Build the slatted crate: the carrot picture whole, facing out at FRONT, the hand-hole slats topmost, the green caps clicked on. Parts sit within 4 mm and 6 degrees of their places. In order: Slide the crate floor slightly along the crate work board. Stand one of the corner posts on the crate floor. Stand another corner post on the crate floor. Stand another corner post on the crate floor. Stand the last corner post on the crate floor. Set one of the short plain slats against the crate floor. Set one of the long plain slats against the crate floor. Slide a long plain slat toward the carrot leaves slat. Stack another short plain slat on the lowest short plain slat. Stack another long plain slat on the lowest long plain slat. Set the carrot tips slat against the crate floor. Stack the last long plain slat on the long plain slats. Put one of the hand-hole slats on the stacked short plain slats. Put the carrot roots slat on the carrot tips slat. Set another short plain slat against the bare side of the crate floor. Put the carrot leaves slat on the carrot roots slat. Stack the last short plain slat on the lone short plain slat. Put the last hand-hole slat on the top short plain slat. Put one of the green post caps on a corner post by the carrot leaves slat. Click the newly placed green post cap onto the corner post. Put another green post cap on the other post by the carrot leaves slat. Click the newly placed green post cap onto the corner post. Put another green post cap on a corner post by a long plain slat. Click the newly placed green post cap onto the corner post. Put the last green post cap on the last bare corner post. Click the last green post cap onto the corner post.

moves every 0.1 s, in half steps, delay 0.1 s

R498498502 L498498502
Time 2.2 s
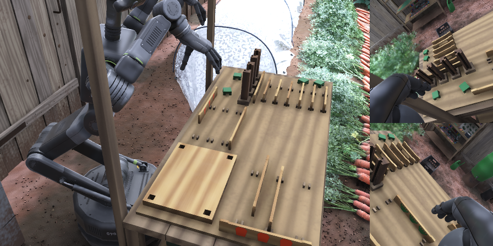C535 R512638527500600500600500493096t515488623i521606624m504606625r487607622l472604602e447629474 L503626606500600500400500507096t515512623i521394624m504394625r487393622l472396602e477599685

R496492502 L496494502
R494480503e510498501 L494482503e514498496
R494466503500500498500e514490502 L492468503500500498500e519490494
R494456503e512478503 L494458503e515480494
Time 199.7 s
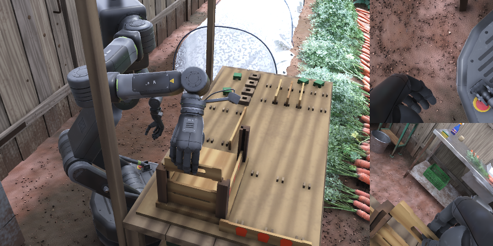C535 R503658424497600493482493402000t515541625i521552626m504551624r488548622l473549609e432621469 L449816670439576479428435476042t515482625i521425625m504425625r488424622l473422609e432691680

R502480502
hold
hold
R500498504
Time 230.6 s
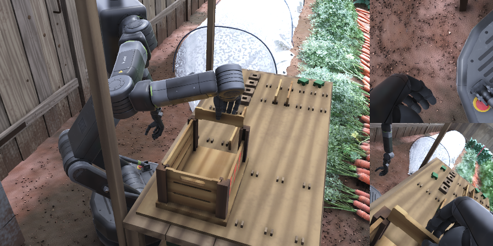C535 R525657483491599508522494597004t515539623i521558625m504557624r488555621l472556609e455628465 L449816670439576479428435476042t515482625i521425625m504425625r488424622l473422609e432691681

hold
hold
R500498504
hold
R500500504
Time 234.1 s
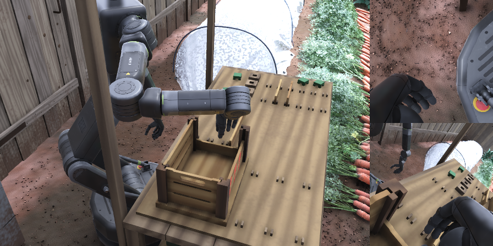C535 R528676488491599506499494600017t515531624i521563625m504563625r488563622l472565609e459630465 L449816670439576479428435476042t515482625i521425625m504425625r488424622l473422609e432691681

R533510557498436496500
R531508559500434496500
R533508559499434494500
R533510559501434494500
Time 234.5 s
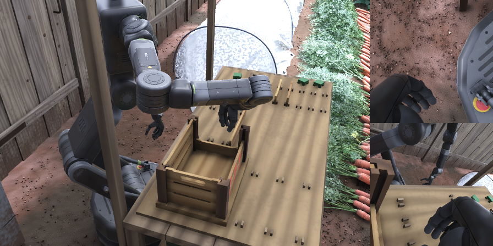C535 R535678500493600500452496588017t515531624i521563625m504563625r488563622l472565609e477625466 L449816670439576479428435476042t515482625i521425625m504425625r488424622l473422609e432691681

R533510559501434494500
R533510559502434496500
R533510557502436496500
R530508549502442496500
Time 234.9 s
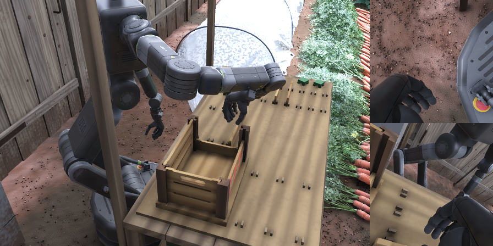C535 R542681512497600499416498554017t515531624i521563625m504563625r488563622l472565609e497619472 L449816670439576479428435476042t515482625i521425625m504425625r488424622l473422609e432691681

R523506542504452496500
R515504530504466498500
R510502519502478498500e526490517
R505500509e513492509
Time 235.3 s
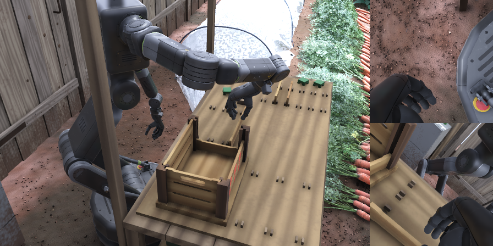C535 R547683520500600500403500524017t515531624i521563625m504563625r488563622l472565609e509616480 L449816670439576479428435476042t515482625i521425625m504425625r488424622l473422609e432691681

R502498504500498500500e504496502
Re500500498
hold
R498498502
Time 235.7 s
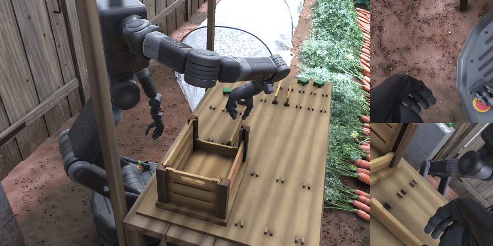C535 R548683520500600500402500522017t515531624i521563625m504563625r488563622l472565609e511615481 L449816670439576479428435476042t515482625i521425625m504425625r488424622l473422609e432691680

R498508502
R498520502
R500532502
R500538502t500502500i500498500m500498500r500498500l500498500
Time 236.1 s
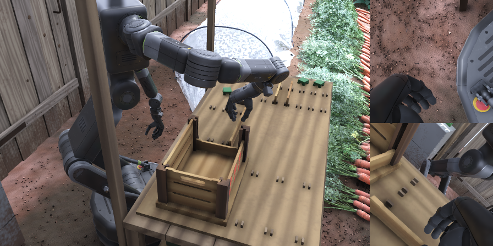C535 R547686520500600500402500522017t515531624i521563625m504563625r488563622l472565609e511615481 L449816670439576479428435476042t515482625i521425625m504425625r488424622l473422609e432691680

R500532500t500503500i500499500m500499500
R500522500500500498500t501507498i500497499m500498499
R498510502t500501500i501500500m499500500
R498502502t500504499i500498500m500499500
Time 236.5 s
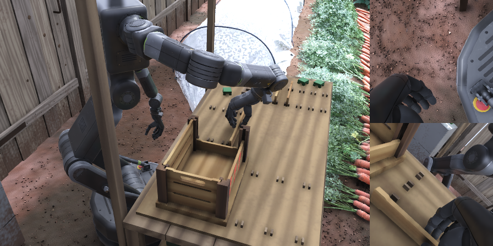C535 R547693520500600500402500522010t516536623i521561625m504561625r488561621l472564609e513616482 L449816670439576479428435476042t515482625i521425625m504425625r488424622l473422609e432691680

Rt500508498i500496499m500498500
R500498502t499499501i500500501m500499501r500498500l500498500
Rt500495501m500496500r500495500l500496500
Rm500496500l500496500
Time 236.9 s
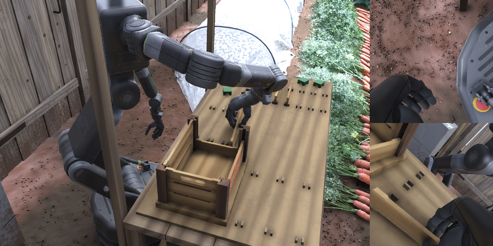C535 R547693520500600500402500522008t515537623i521560625m504560625r488560622l472562609e513616482 L449816670439576479428435476042t515482625i521425625m504425625r488424622l473422609e432691680

Ri500501500m500495500r500495500l500496500
Rm500495500r500495500l500496500
Rm500495500r500495500l500495500
Rt500502499i500497499m500500499r500497500
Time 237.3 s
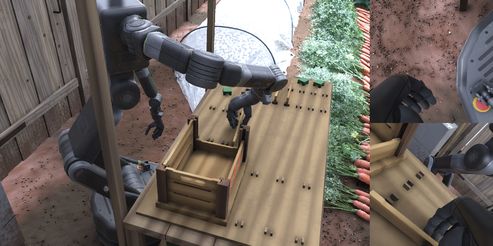C535 R547693520500600500402500522010t515533624i521561626m504554625r487554622l472557609e513616482 L449816670439576479428435476042t515482625i521425625m504425625r488424622l473422609e432691680

Rt500509498i499494498m500500499
Rt501514496i499492497m500499498
Ri499493498m501497498
Rm501495498
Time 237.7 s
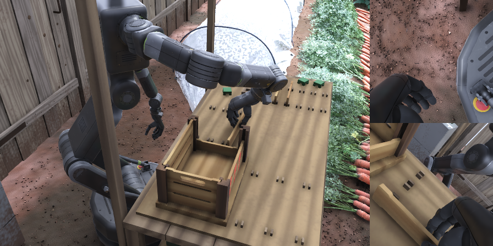C535 R547693520500600500402500522004t516537623i521557624m504554625r487552622l472554609e513616482 L449816670439576479428435476042t515482625i521425625m504425625r488424622l473422609e432691680

hold
Ri500494498l500499500
Rt500510497r500499500
Ri500494498
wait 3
R498498500
hold
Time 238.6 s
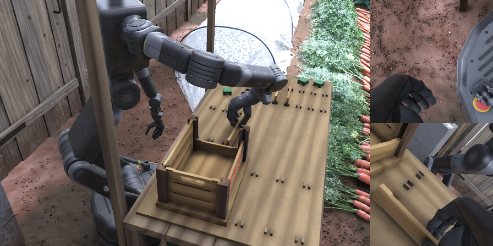C535 R547693520500600500402500522003t516537623i521557625m504554625r487551622l472553609e513616482 L449816670439576479428435476042t515482625i521425625m504425625r488424622l473422609e432691680

hold
hold
R500482502
R500464502
R498444502
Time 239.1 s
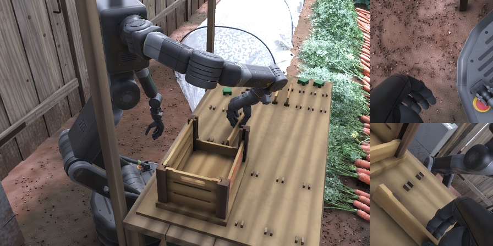C535 R547692520500600500402500522003t516537623i521557625m504554625r487551622l472553609e512616482 L449816670439576479428435476042t515482625i521425625m504425625r488424622l473422609e432691680

R498428500498504500500
R497422492500512500500
R496422480500524502500
R494434466500540502500
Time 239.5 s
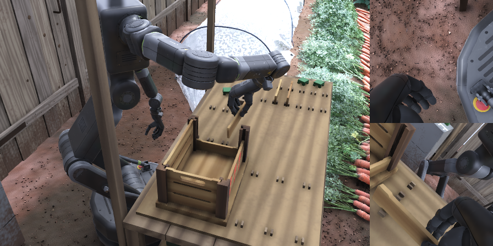C535 R547678519501600500403501526003t516537623i521557625m504554625r487551622l472553609e508615479 L449816670439576479428435476042t515482625i521425625m504425625r488424622l473422609e432691680

R493450458500552502500
R491462455500556502500
R491468455500558500500e443524474
R491470455500558500500e443530478
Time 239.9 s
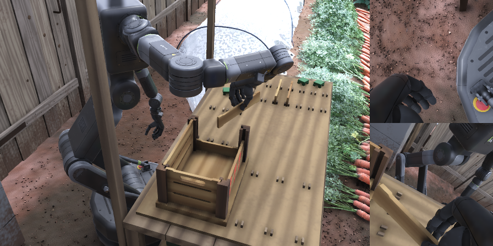C535 R545666510499600501418499558003t516537623i521557625m504554625r487551622l472553609e498617473 L449816670439576479428435476042t515482625i521425625m504425625r488424622l473422609e432691680

R491470455500558500500e445534480
R491470455502556500500
R493470455502556500500
R493468455500558502500
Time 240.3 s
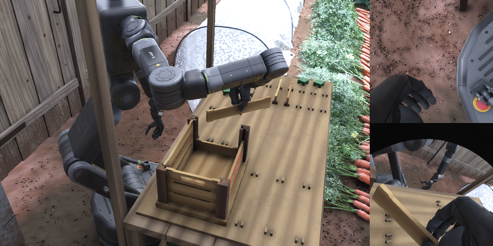C535 R543660500500600502451499587003t516537623i521557625m504554625r487551622l472553609e485624468 L449816670439576479428435476042t515482625i521425625m504425625r488424622l473422609e432691681

R491468455500558502500
R491470455500558500500
R493470455500556500500
R493468455500556500500
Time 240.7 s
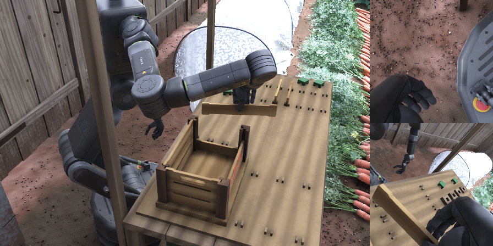C535 R541653489501600503493497600003t516537623i521557625m504554625r487551622l472553609e475629466 L449816670439576479428435476042t515482625i521425625m504425625r488424622l473422609e432691681

R493468456500558500500
R491470455500558498500
R491470455500558498500
R493468455500558500500
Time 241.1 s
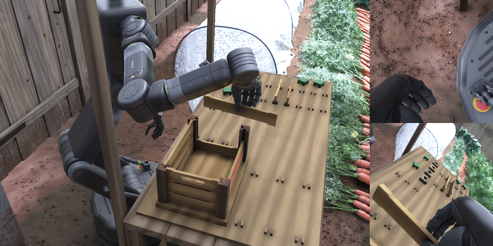C535 R539647479502600503535497594003t516537623i521557625m504554625r487551622l472553609e466632466 L449816670439576479428435476042t515482625i521425625m504425625r488424622l473422609e432691681

R493468456500556500500
R493470456500556500500
R491470457500558498500
R493468455500558498500
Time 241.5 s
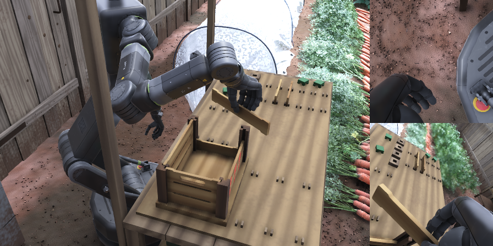C535 R537641468504600502571496570003t516537623i521557625m504554625r487551622l472553609e458633466 L449816670439576479428435476042t515482625i521425625m504425625r488424622l473422609e432691681

R493468455500556498500
R493470456500558498500e478500502
R491474457500558500500e480500502
R493488456500556500500
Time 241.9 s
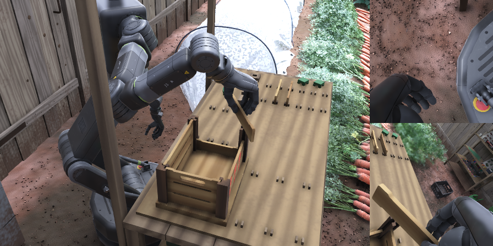C535 R535634458506600500594494533003t516537623i521557625m504554625r487551622l472553609e452632466 L449816670439576479428435476042t515482625i521425625m504425625r488424622l473422609e432691681

R494506460500552498500
R494534468500544498500e471522509
R495560476498534500500t499510497m500495498l500499500e473538513
R498574486498520500500
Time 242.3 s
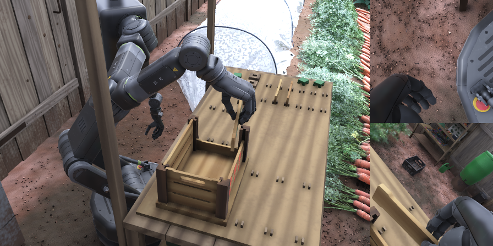C535 R534636448506600499600494494003t516537623i521557625m504554625r487551622l472553609e447634467 L449816670439576479428435476042t515482625i521425625m504425625r488424622l473422609e432691681

R502576496500508500500
R502560502
R500538504
R500516504
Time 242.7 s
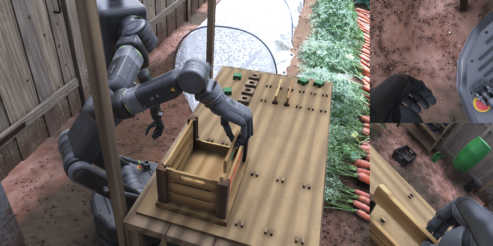C535 R533652446506600498599494485003t515537624i521557625m504554625r487551622l472552609e442640470 L449816670439576479428435476042t515482625i521425625m504425625r488424622l473422609e432691681

hold
hold
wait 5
R504500504
R506504503500500502500
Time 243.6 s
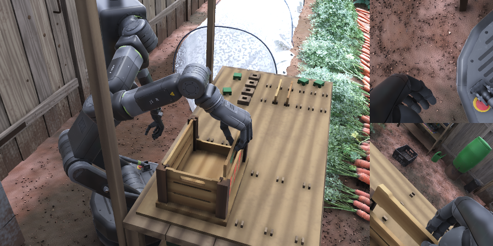C535 R533654446506600498599494485003t515537624i521557625m504554625r487551622l472552609e441641470 L449816670439576479428435476042t515482625i521425625m504425625r488424622l473422609e432691681

R504508504
R502512504
R500512502
R500510502
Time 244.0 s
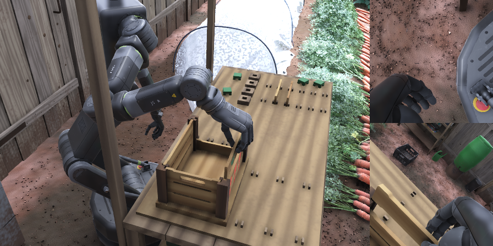C535 R534656446505600498599494485003t515537624i521557625m504554625r487551622l472552609e441641470 L449816670439576479428435476042t515482625i521425625m504425625r488424622l473422609e432691681

R500506502
hold
hold
hold
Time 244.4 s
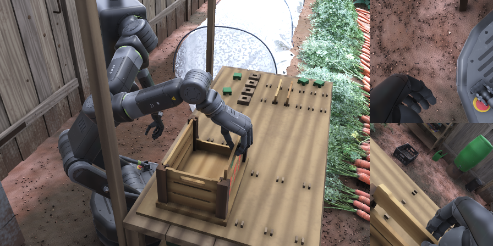C535 R534658446505600498599494485003t515537624i521557625m504554625r487551622l472552609e440642471 L449816670439576479428435476042t515482625i521425625m504425625r488424622l473422609e432691681

R500508504e500512504
R500518504
R502528504
R502532504
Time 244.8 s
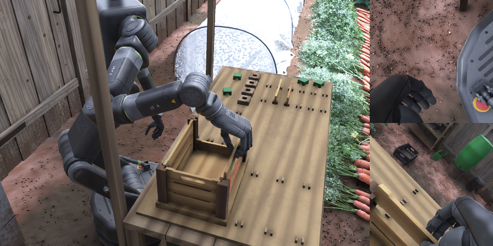C535 R534661446505600498599494485003t515537624i521557625m504554625r487551622l472552609e440644471 L449816670439576479428435476042t515482625i521425625m504425625r488424622l473422609e432691681

R500528502
R500518502t499508497i500495499m500496498r500499500
Rt500503499i500498499m500499499
Rt500499500i500501500m500501500r500501500l500501500
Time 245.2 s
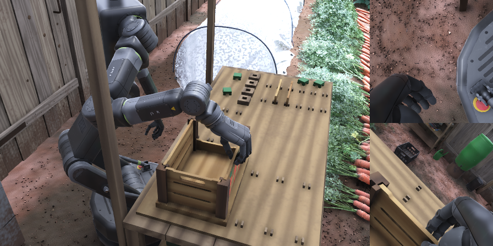C535 R534667446505600498599494485004t515537624i521557625m504554625r487551622l472552609e439646472 L449816670439576479428435476042t515482625i521425625m504425625r488424622l473422609e432691681

Rt500499500i500502500m500502500r500502500l500502500
Rt500498500i500502500m500502500r500503500l500503500
Rt500498500i500502500m500503500r500503500l500503500
Rt500497500i500503500r500503500l500503500
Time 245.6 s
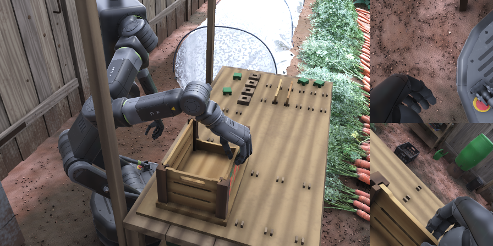C535 R534667446505600498599494485008t515535624i521559625m504556625r487553622l472555609e439646472 L449816670439576479428435476042t515482625i521425625m504425625r488424622l473422609e432691681

Rt500498500i500502500m500506500r500506500l500506500
Rr500508500l499508500
Rl500507500
hold
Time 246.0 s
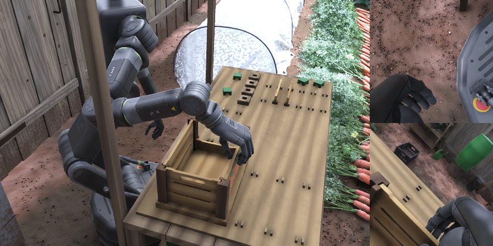C535 R534667446505600498599494485014t515532624i521561625m504562625r487561622l472562609e439646472 L449816670439576479428435476042t515482625i521425625m504425625r488424622l473422609e432691681

hold
R500482504
R500460504
R503436506e515480488
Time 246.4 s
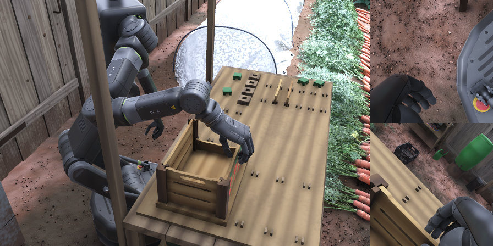C535 R534664446505600498599494485015t515532624i521561625m504562625r487563622l472564609e439645472 L449816670439576479428435476042t515482625i521425625m504425625r488424622l473422609e432691681

R505422509e523474485
R515432525498502502500i500501500e526472485
R525450543t500499500l500501500e525476487
R538480568e525488491
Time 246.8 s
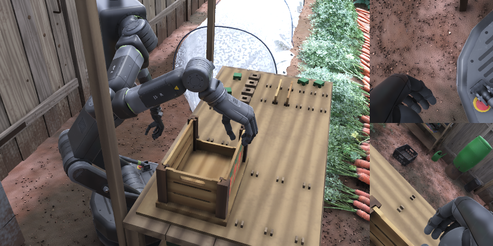C535 R536650450505600497599495484015t515532624i521562625m504562625r487563622l472565609e443640469 L449816670439576479428435476042t515482625i521425625m504425625r488424622l473422609e432691681

R550506589t500499501i500501501e525492493
R558520602502500502500e535492492
R560526608e541490491
R563528614500502500500e555486492
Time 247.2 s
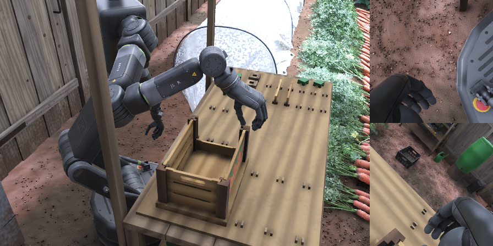C535 R547652469504600498599496484017t515531625i521563626m504562625r487563622l472565609e449637467 L449816670439576479428435476042t515482625i521425625m504425625r488424622l473422609e432691681

R563528614500502500500e561480491
R561528610e572472494
R561528610e580466497
R561528612502502502500e593464504
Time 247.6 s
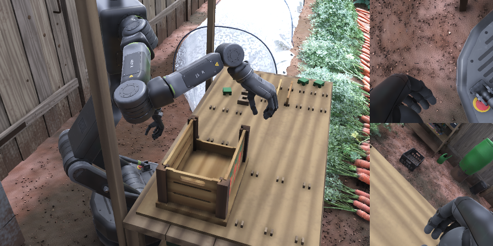C535 R560659492503600498598496483017t515531625i521563626m504562625r487563622l472565609e464632465 L449816670439576479428435476042t515482625i521425625m504425625r488424622l473422609e432691681

R561528612
R563528610
R563528610
R561528612500502500500
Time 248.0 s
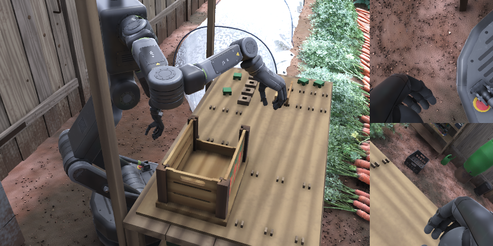C535 R574665516502600499598498482017t515531625i521563626m504562625r487563622l472565609e486623468 L449816670439576479428435476042t515482625i521425625m504425625r488424622l473422609e432691681

R561528610
R563528612
R561528610502502502500e602468583
R558528608e593474592
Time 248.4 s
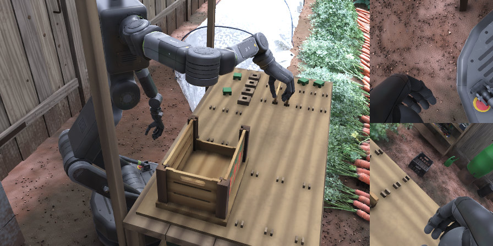C535 R587672540501600499598499481017t515531625i521563626m504562625r487563622l472565609e511614481 L449816670439576479428435476042t515482625i521425625m504425625r488424622l473422609e432691681

R558526608e586484599
R559528612
R558526608500500500500
R551522597
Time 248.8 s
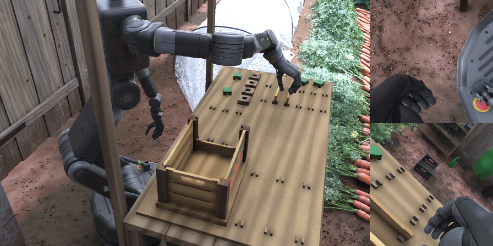C535 R601679564500600499598500480017t515531625i521563626m504562625r487563622l472565609e530610503 L449816670439576479428435476042t515482625i521425625m504425625r488424622l473422609e432691681

R543518582500502500500
R531512557
R520506538e513500545
R508502515e504498518
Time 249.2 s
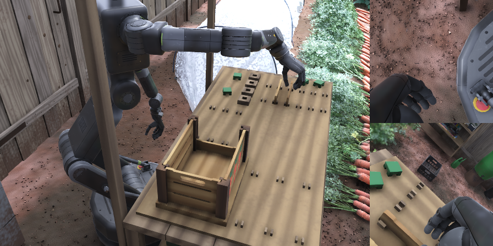C535 R610683580499600499598501479017t515531625i521563626m504562625r487563622l472565609e540613522 L449816670439576479428435476042t515482625i521425625m504425625r488424622l473422609e432691681

Re500500504
R498498498
hold
hold
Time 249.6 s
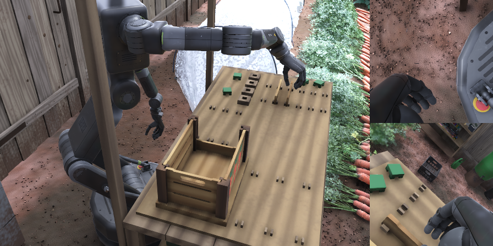C535 R610683581500600499598500479017t515531625i521563626m504562625r487563622l472565609e540612525 L449816670439576479428435476042t515482625i521425625m504425625r488424622l473422609e433691680

hold
R496496498
hold
hold
hold
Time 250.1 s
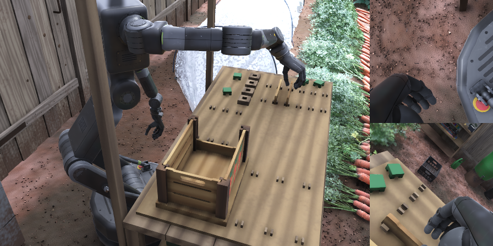C535 R610683580500600499598500479017t515531625i521563626m504562625r487563622l472565609e540612525 L449816670439576479428435476042t515482625i521425625m504425625r488424622l473422609e432691680

R498508500502500500500
R498520498
R498532498
R498536500t500502499i500499499r500499500l500498500
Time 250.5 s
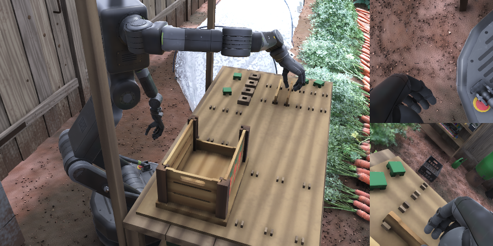C535 R610686580500600500598500479017t515531625i521563626m504562625r487563622l472565609e540614524 L449816670439576479428435476042t515482625i521425625m504425625r488424622l473422609e432691680

R498532500t500506499i500496499m500499500
R498522500t500501500i500498500
Rt500504499i500498500
R498500500t500498500i500501500m500499500
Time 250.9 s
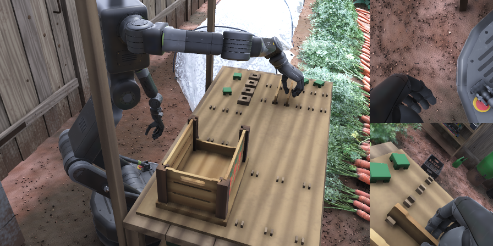C535 R610693580500600500598500479012t515534624i521560625m504561625r487562622l472564609e541617525 L449816670439576479428435476042t515482625i521425625m504425625r488424622l473422609e432691680

hold
Rt500502500i500496500m500495500r500494500l500496500
Rt500503500i500496500
Ri500496500m500495500r500494499l500495500
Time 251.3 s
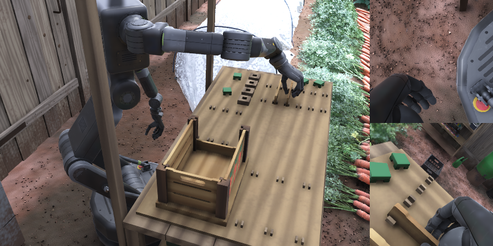C535 R610693580500600500598500479009t515535624i521559625m504559625r487559622l472562609e541618525 L449816670439576479428435476042t515482625i521425625m504425625r488424622l473422609e432691680

Rt499498500i500497500m500495500r500494499l500495500
Ri500501500m500495500r500495500
Rt500499500i500499500m500497500l500495500
Rt501507498i500497499m500501499
